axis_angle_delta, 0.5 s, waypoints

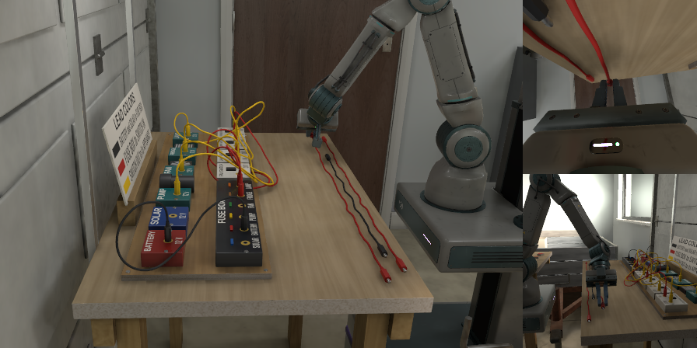R 397 -265 820, -1 -78 -62, 100 -5 4, 11. Base. Camera 672 1223 1266, -8 -93 -36, -100 7 3

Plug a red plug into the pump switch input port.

position: 6.1 3.4 9.3; rotation: 0.58 -0.58 -0.57 33.5; gripper: 0.0
base: 0.0 0.0 0.0
